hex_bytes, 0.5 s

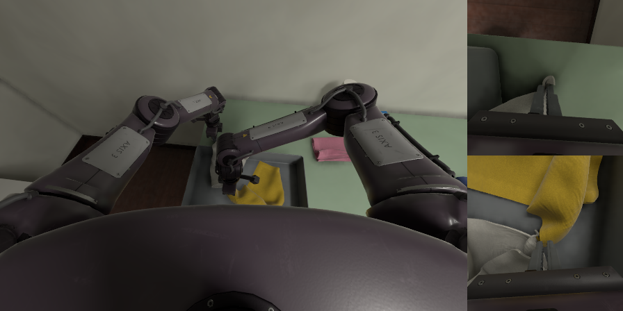R -11 652 193, 0 100 0, -12 0 -99, 7. L -100 700 472, -1 100 -5, 12 5 99, 5. Base. Head 0 62. Camera 725, 0 88 47, 100 0 0

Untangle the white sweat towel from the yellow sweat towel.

7D9824879800800800EC6800800800800800800FF9800800800800800
